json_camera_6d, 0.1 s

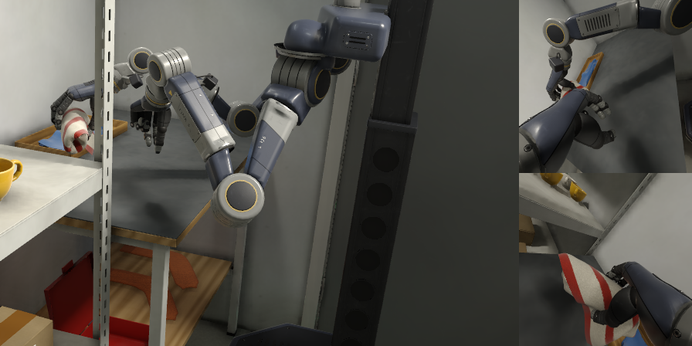R -459 -112 1478, -35 91 21, -83 -21 -52, 57, tips 17 11 125, 21 82 125, 4 82 125, -13 81 122, -28 79 109. L -237 -67 1365, -12 92 38, 42 40 -82, 28, tips 15 -25 125, 24 -69 125, 6 -68 125, -10 -40 66, -22 -39 59. Base. Camera 569, 10 -93 -34
{"right": {"position": [-0.459, -0.112, 1.478], "rotation": [0.427, 0.354, -0.832, -0.832, -0.207, -0.515], "gripper": 0.057, "thumb": [0.017, 0.011, 0.125], "index": [0.021, 0.082, 0.125], "middle": [0.004, 0.082, 0.125], "ring": [-0.013, 0.081, 0.122], "little": [-0.028, 0.079, 0.109]}, "left": {"position": [-0.237, -0.067, 1.365], "rotation": [0.901, -0.059, 0.429, 0.416, 0.396, -0.819], "gripper": 0.028, "thumb": [0.015, -0.025, 0.125], "index": [0.024, -0.069, 0.125], "middle": [0.006, -0.068, 0.125], "ring": [-0.010, -0.040, 0.066], "little": [-0.022, -0.039, 0.059]}, "base": [0.000, 0.000, 0.000]}

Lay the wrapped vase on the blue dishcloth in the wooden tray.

{"right": {"position": [-0.476, -0.131, 1.511], "rotation": [0.337, 0.366, -0.867, -0.836, -0.307, -0.455], "gripper": 0.041, "thumb": [0.017, 0.041, 0.119], "index": [0.021, 0.068, 0.124], "middle": [0.004, 0.073, 0.123], "ring": [-0.013, 0.078, 0.121], "little": [-0.028, 0.078, 0.109]}, "left": {"position": [-0.237, -0.068, 1.365], "rotation": [0.901, -0.060, 0.430, 0.417, 0.397, -0.818], "gripper": 0.028, "thumb": [0.015, -0.025, 0.125], "index": [0.024, -0.069, 0.126], "middle": [0.006, -0.068, 0.125], "ring": [-0.010, -0.040, 0.066], "little": [-0.021, -0.040, 0.059]}, "base": [0.000, 0.000, 0.000]}
